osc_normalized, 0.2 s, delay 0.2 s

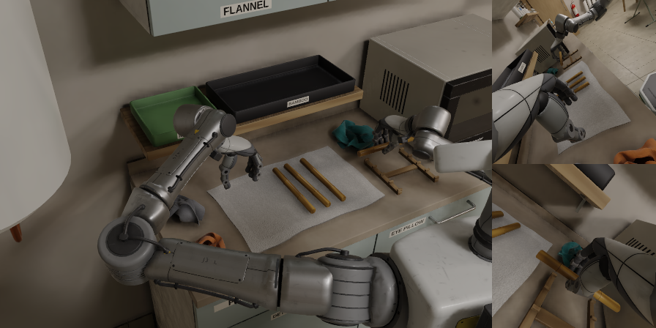R 745 -183 78, 23 6 -97, 94 23 24, 15, tips 16 35 134, 25 67 135, 7 67 135, -11 66 131. L 562 312 183, 0 0 -100, -32 95 0, 60, tips 12 -13 134, 25 -89 135, 6 -89 135, -11 -89 131. Base. Camera -419 521 996, 78 -18 -61, -23 -97 -1

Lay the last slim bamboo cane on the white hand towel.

[-0.031, 0.100, -0.007, -0.004, 0.013, 0.134, 0.98, 0.000, 0.000, 0.000, 0.000, 0.000, 0.000, 0.000, 0.000, 0.000, 0.000, 0.000, 0.000, 0.000, 0.000, 0.000, 0.000, 0.000, 0.000, -0.15, 0.000, 0.000, 0.000, 0.000, 0.000, 0.000, 0.000, 0.000, 0.000, 0.000, 0.000, 0.000, 0.000, 0.000, 0.000]
